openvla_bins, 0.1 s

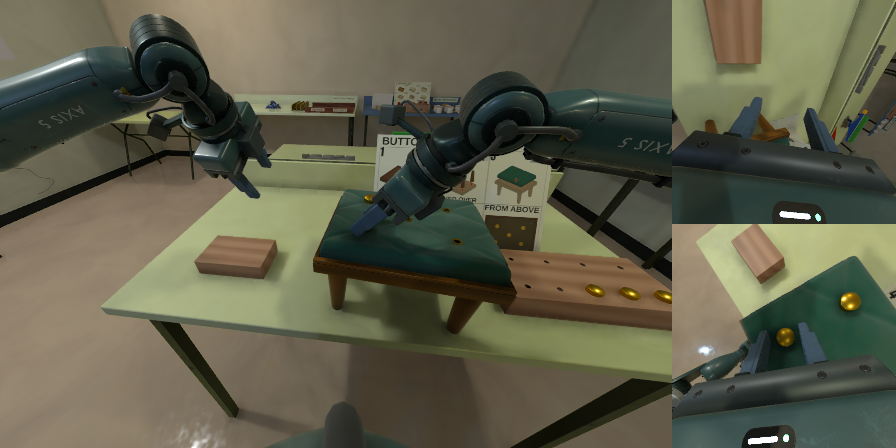R 48 -6 364, -52 48 71, 51 -50 70, 41. L -147 -89 425, 12 39 91, 20 -91 36, 59. Base. Camera 1203, 0 -82 -57

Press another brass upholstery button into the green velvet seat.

134 123 125 128 132 131 94 128 128 128 128 128 128 138 128 128 128
